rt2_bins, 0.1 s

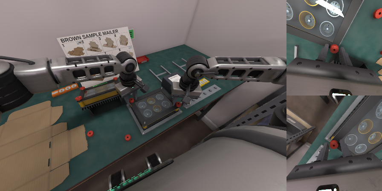R 298 -297 71, 0 0 -100, 51 86 0, 36. L 412 -89 72, 1 0 -100, -29 96 0, 36. Base. Head -23 50. Camera 111 -30 462, 59 -25 -77, -39 -92 0

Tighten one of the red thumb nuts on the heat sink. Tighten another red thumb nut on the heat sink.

0 128 128 128 128 128 175 170 128 128 128 129 128 174 171 128 128 128 128 128
